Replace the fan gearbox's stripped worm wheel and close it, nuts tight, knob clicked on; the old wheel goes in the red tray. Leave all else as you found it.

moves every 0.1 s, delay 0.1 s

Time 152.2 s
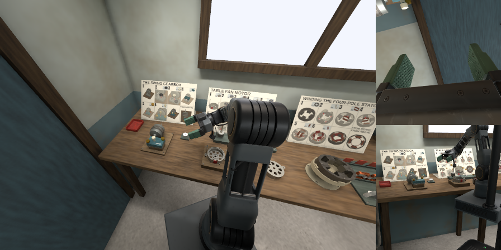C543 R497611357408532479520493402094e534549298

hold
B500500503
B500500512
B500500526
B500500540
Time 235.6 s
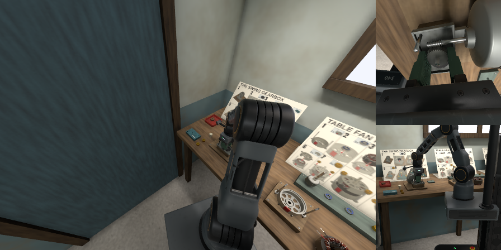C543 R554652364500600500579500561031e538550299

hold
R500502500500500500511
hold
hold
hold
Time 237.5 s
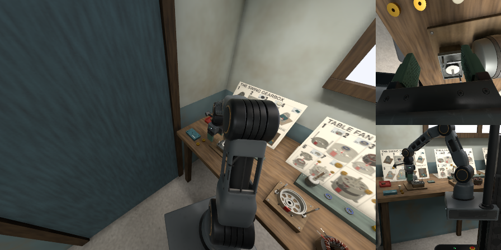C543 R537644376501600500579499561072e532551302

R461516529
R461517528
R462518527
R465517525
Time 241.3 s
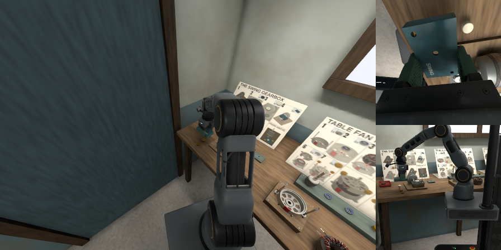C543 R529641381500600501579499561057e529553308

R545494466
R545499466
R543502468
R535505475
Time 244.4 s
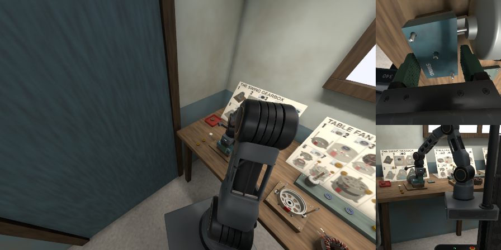C543 R556650361501600500579499561069e538549297

R488479505500499500500
R474485510500497500500
R460491515500495500500
R452499519500494500500
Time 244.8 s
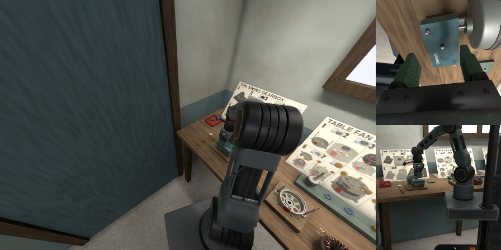C543 R551641363501600501578499563063e535547293

R450505520500493500500
R451512519500494501500
R452518518500494501500
R458527517500495500500
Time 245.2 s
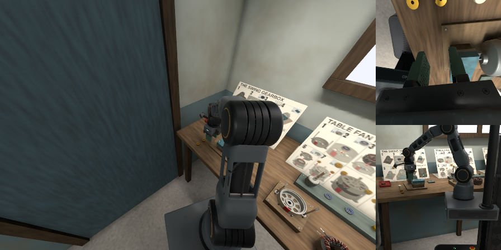C543 R530642371501600500572499569035e530549299

R465533514500496500500
R478532509
R490525504501499501500
R498514501
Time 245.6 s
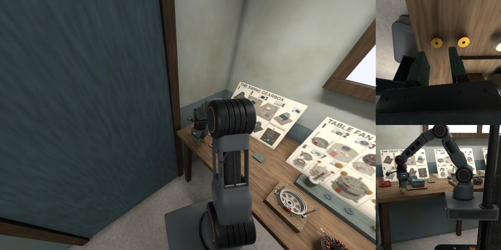C543 R515655377501600500568499573035e524555309

hold
hold
hold
R500507500
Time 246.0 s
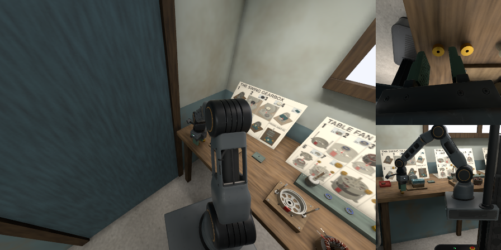C543 R514658377501600501568499574035e524556311

R500514500499499500500
R500516500
R501513500
R501508500
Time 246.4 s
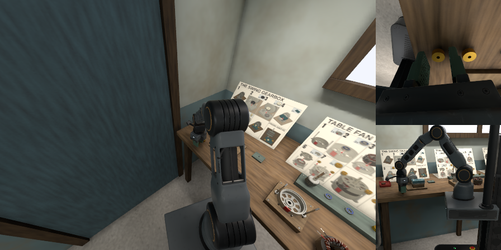C543 R514663377501600500567500574035e523558314

hold
hold
R500499500501500500465
hold
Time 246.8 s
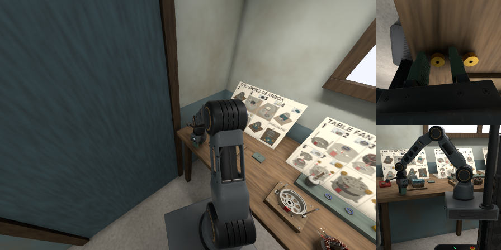C543 R515665377501600500567500574035e523559315

R500500500500500500500
hold
hold
hold
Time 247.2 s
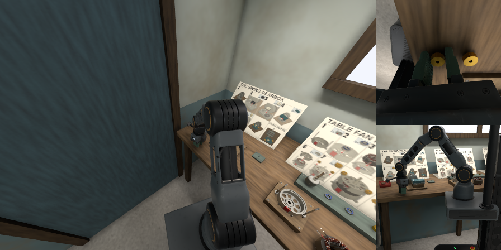C543 R515665377501600500567499574021e523558315

hold
hold
R501489499500499500500
R504476498500496500500
R513466494500488500500
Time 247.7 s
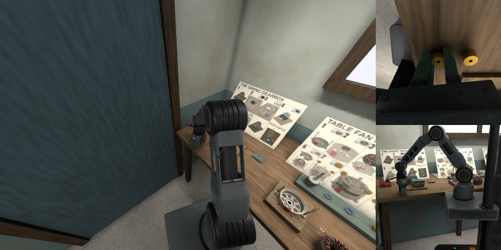C543 R515664377501600500567500574020e523558314

R524463491500478500500
R534465487500469500500
R541470485499464500500
R545476483499460500500
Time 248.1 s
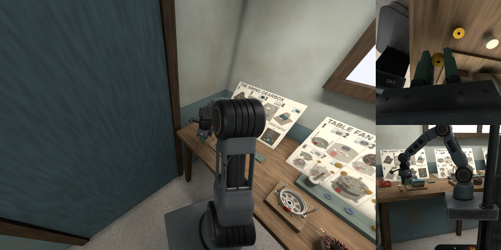C543 R524648373500600501542499591020e528551303

R546480483500458499500
R547484482500457499500
R548488482500456499500
R548493482500457500500
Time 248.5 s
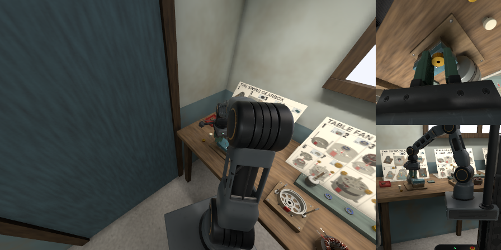C543 R544639366501600501483499598020e533547294

R545497483499460500500
R534503488499469499500
R522508493500480499500
R510507496500491499500
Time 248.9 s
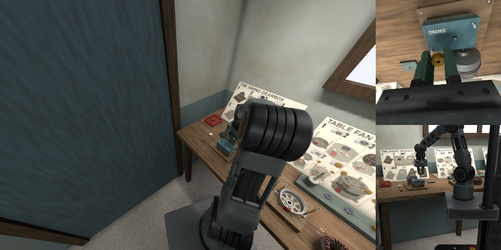C543 R561638360500600501433500574020e537546290

hold
hold
R500500501500500500500
R501501501
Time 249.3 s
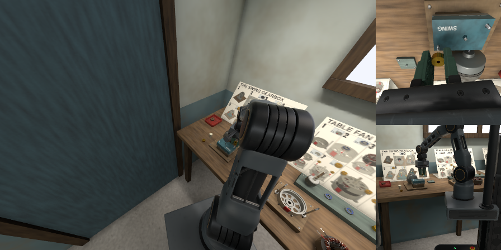C543 R564640359501600501427500568020e538546290

R501506500
R501512500
R500513500
R500511500
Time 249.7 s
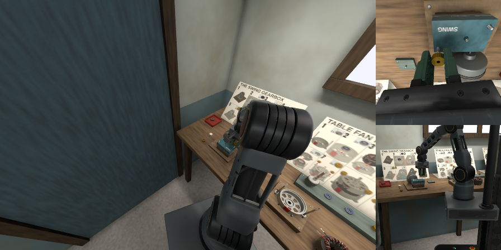C543 R564642359501600501427500568020e539547292

R500509500
R500509500500504501500
R500506500500523500500
R500502500500543500500
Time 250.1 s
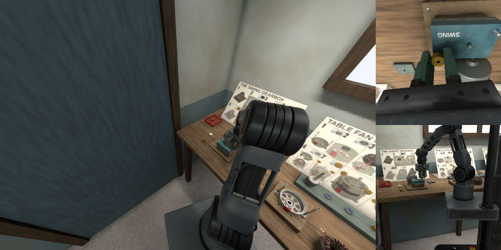C543 R564646359501600500428500570020e540548294

R500502500500554500500
R500502500500557500500
R500502501500557500500
R500502501500557500500
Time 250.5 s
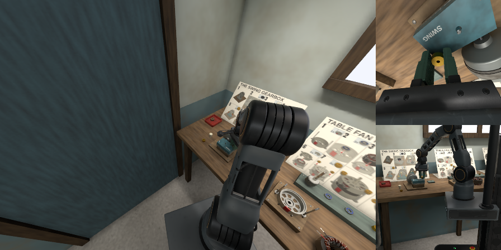C543 R565646359501600500491500600019e540548294

R500502501500557500500
R500502501501558500500
R500502501501558500500
R500502501500557500500
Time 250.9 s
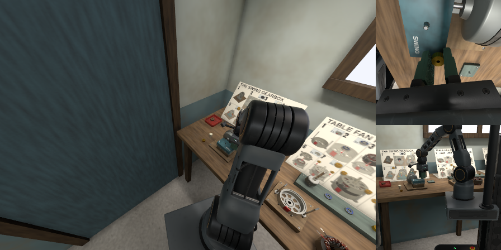C543 R565646359501600500568499573019e540548294

R500502502500557500500
R500502502501557500500
R500502502501557500500
R500502502500557500500
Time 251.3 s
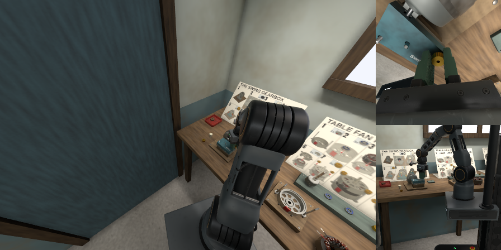C543 R564646359501600500600499499019e540548294

R501502502500557500500
R501502502501557500500
R501502502501558500500
R501502502501558500500
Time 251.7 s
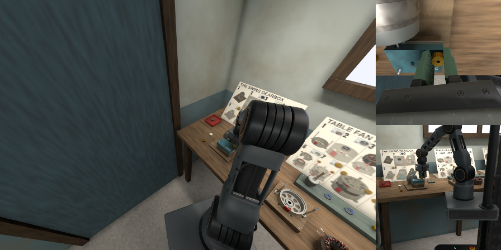C543 R564647359500600500567500426019e540548294

R501502501500557500500
R501502501500557500500
R501502501500557500500
R501502501500557500500
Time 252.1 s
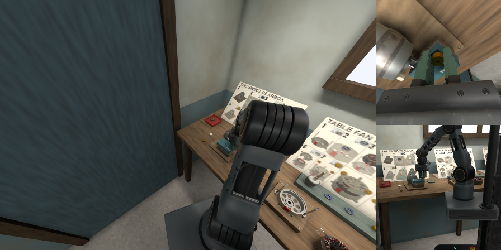C543 R564647359500600500490500401019e540548294

R501502501500557500500
R501502500500557500500
R501502500500557500500
R501502500500554500510
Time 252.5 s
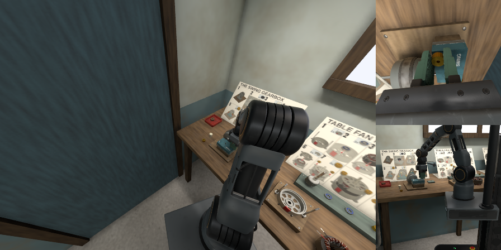C543 R564647359500600501420500440019e540548294

R501502500500534500500
R501502500500513500500
hold
R500500500500497500500
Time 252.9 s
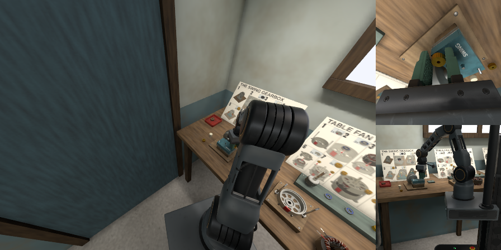C543 R565647359500600501401500487029e540548294

R499499500500477500500
R500499500500456500500
R500500500500446500500
R500500500500443500500
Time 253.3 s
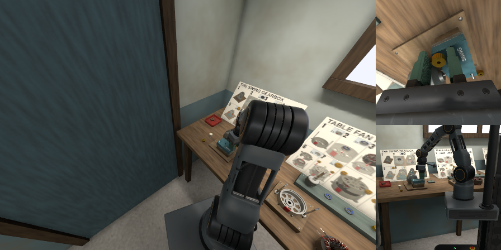C543 R564647359500600500410500457029e540548294

R500500500500443500500
R500500500500443500500
R500500500500444500500
R500500500500444500500
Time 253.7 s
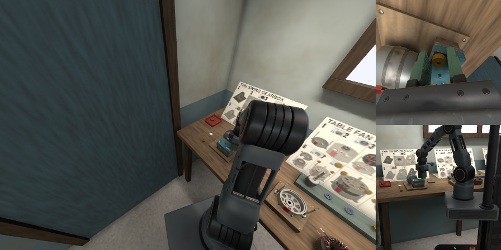C543 R565647359500600500472501404029e540548294

R500499500500444500500
R500499500500443500500
R500500500500443500500
R500500500500443500500
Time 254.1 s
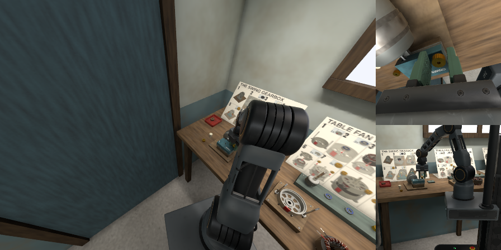C543 R564647359500600501552500414029e540548294

R500500500500444500500
R500499500500444500500
R500500500500443500500
R500500500500443500500
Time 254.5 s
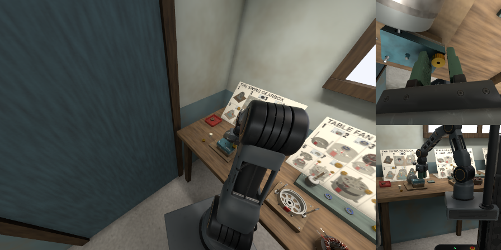C543 R564647359500600501598500480029e540548294

R500500500500444500500
R500499500500444500500
R500499500500443499500
R500500500500443499500
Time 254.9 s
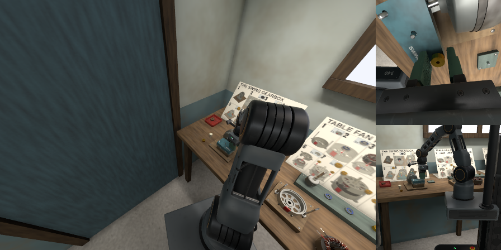C543 R564647359500600501586500551029e540548294

R500500500500443500500
R500500500500444500500
R500500500500444500500
R499500500500443500500
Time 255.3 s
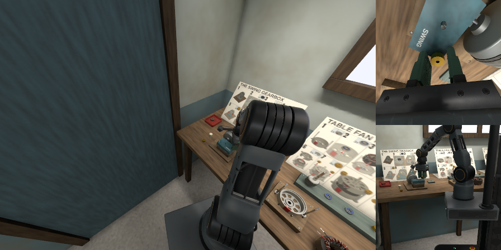C543 R564646359500600501510499599029e539548294

R500500500500443500500
R500500500500448500500
R500500500500467500500
hold
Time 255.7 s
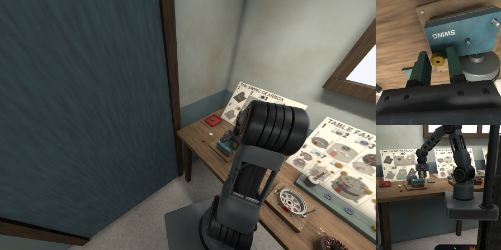C543 R564646359500600501435500576029e540548294

R500500500500498500500
R500500500500500500471
hold
R500499500
hold
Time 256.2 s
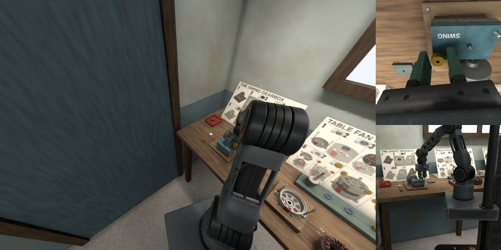C543 R564647359500600501427500568029e540548294

hold
R500500500
hold
hold
R500500500500523500500
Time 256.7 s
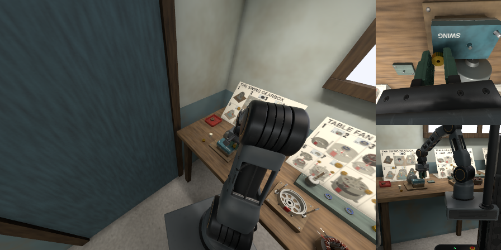C543 R564646359500600501427500568019e540548294

R500500500500546500500
R500500500500556500500
R500500500500556500500
R500500500500556500500
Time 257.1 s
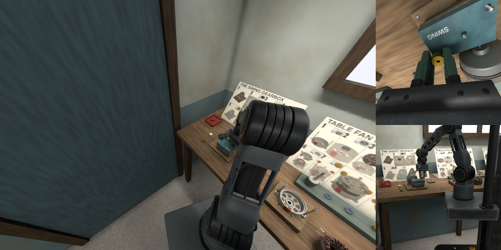C543 R564646359500600501472499596019e539548294

R500500500500557500500
R500500501500557500500
R500500501500556500500
R500500501500556500500
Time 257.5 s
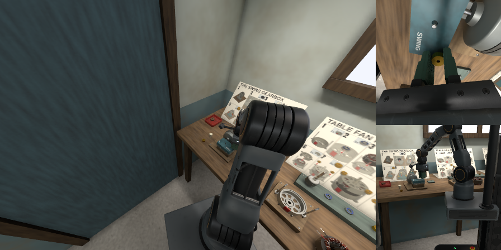C543 R564646359500600501552499585019e540548294

R500500501500557500500
R500500501500557500500
R500500501500557500500
R500500501500556500500
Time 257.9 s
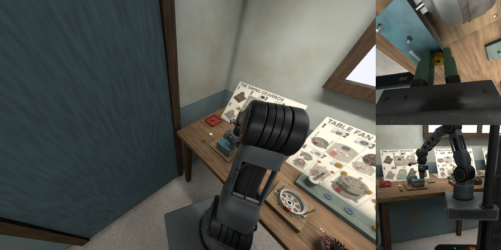C543 R564646359501600500596499529019e540548294

R500500501500556500500
R500500501500557500500
R500500501500557500500
R500500501500557500500
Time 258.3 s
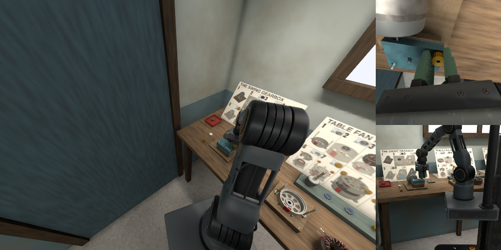C543 R564646358500600500580500440019e540548294

R500500501500556500500
R501500501500556500500
R501500501501557500500
R501500501500557500500
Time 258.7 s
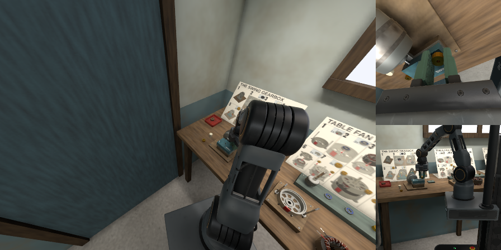C543 R564646359500600500511500401019e540548294

R501500501500557500500
R500500500500557500500
R500500500500556500500
R500500500500556500500
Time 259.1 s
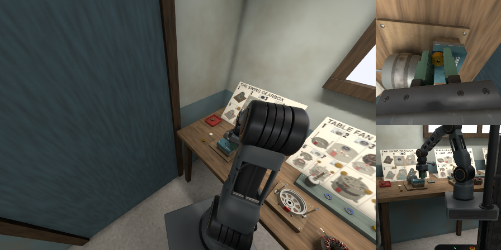C543 R564646359500600500433500426019e540548294

R500500500500553499510
R500500500500534499500
hold
R500500500500502500500
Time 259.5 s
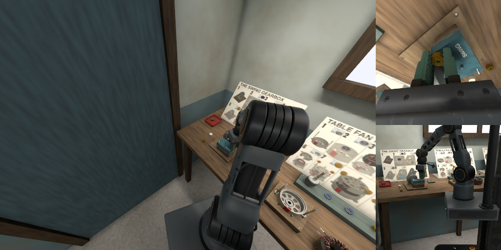C543 R564647359501600501401501486019e539548294

hold
hold
R500500500500496500500
R500500500500477500500
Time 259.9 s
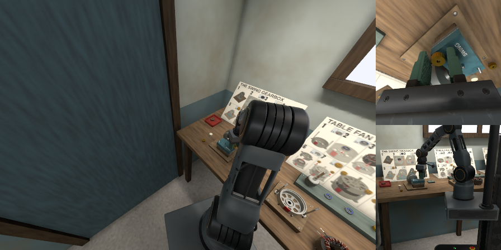C543 R564647359501600501401501488029e539548294

R500500500500456500500
R500500500500446500500
R500500500500443500500
R500500500500443500500
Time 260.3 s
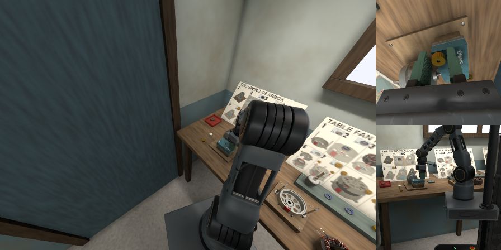C543 R564647359501600501421501439029e539548294

R500500500500444500500
R500500500500444500500
R500500500500443500500
R500500500500443500500
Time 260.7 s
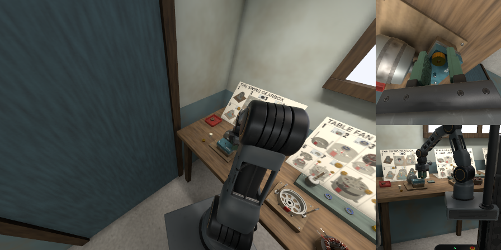C543 R564647359500600501492501400029e539548294

R500500500500443500500
R500500500500444500500
R500500500500444500500
R500500500499444500500
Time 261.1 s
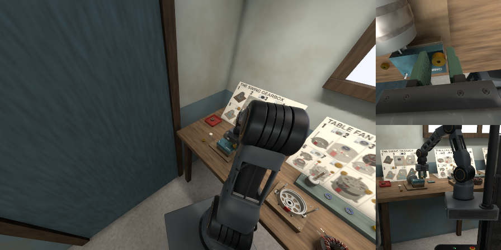C543 R564647359500600501568500427029e540548294

R500500500499443500500
R500500500500443500500
R500500500501444500500
R500500500500444500500
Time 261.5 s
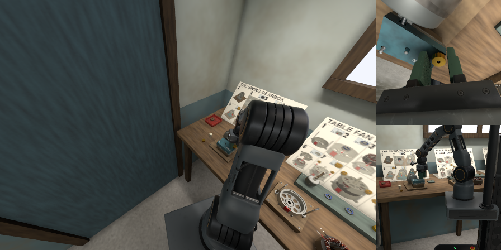C543 R564647359500600500600500502029e540548294

R500500500500443500500
R500500500500443500500
R500500500500444499500
R500500500500444499500
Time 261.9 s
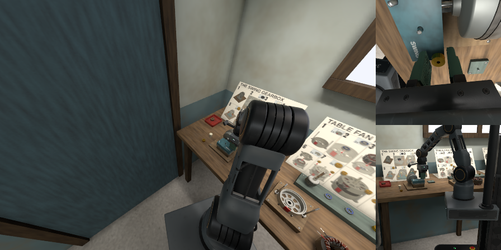C543 R564647359500600500566500575029e540548294

R500500500500443500500
R501499500500443500500
R500499500500443500500
R500500500500444500500
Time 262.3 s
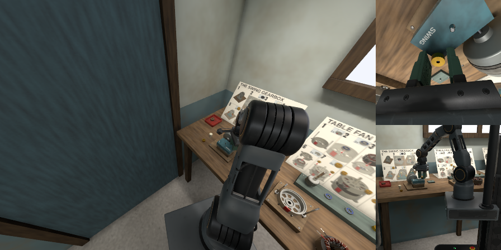C543 R564647359501600501489499599029e539548294

R500500500500448500500
R500500500500467500500
R500500500500487500500
hold
